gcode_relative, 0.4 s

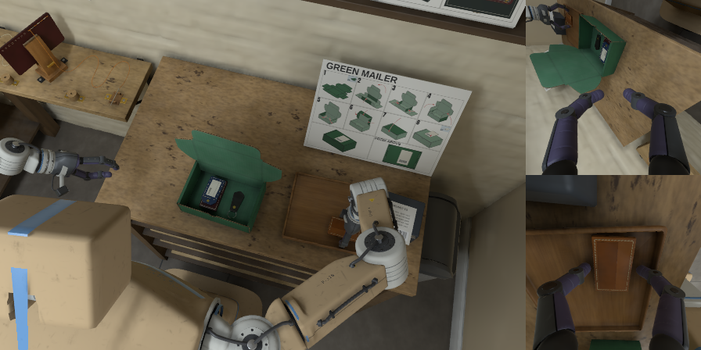R 418 -439 881, 0 5 -100, -100 1 0, 69, tips 0 -43 146, 0 43 146. L 339 226 1061, 35 -66 -67, -31 59 -74, 28, tips 0 23 146, 0 -22 147. Base. Camera 21 -300 2073, 38 11 -92, 28 -96 0

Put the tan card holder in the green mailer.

T1 G91 G1 X0.4 Y-0.1 Z-0.1 A-0.2 B0.1 C0.0 S48.4
T1 M100 (thumb) 0.0 5.3 0.1
T1 M100 (index) 0.0 3.9 -0.6
T2 G91 G1 X0.3 Y0.3 Z-0.2 A0.0 B0.0 C0.0 S28.2
